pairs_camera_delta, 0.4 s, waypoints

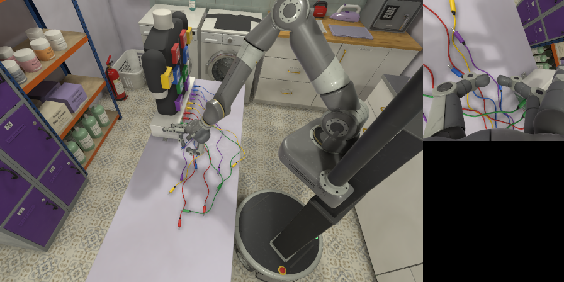R -126 33 1019, -55 59 59, -68 -73 9, 13, tips 0 -19 158, 30 125 157, 0 17 160, -30 125 157. Base. Camera 887, 3 -64 -76

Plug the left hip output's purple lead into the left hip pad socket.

position x=-9 y=+35 z=-17 rotation rx=-10.1 ry=-11.9 rz=-21.0 grip=+1 thumb thumb_x=+0 thumb_y=+0 thumb_z=+0 middle middle_x=+0 middle_y=+0 middle_z=+0 ring ring_x=+0 ring_y=+0 ring_z=+0 | base forward=+0 left=+0 turn_left=+0.0
